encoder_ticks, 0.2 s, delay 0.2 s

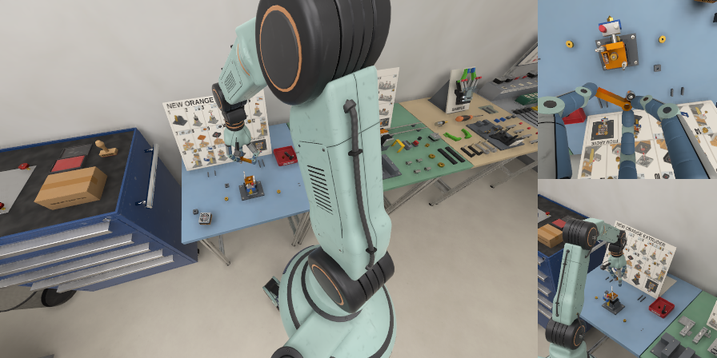R joints 6 18 105 1 49 -34, 458 -50 161, 1 0 -100, 89 46 1, 37, tips 0 -53 147, 11 8 148, -11 7 147. Torso joints 287. Base. Camera 28 164 678, 45 -36 -82, -63 -77 0
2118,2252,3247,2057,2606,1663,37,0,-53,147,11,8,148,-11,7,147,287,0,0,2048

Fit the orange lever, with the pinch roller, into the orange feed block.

2097,2207,3322,2052,2581,1345,23,0,-49,147,10,3,146,-10,5,146,287,0,0,2048
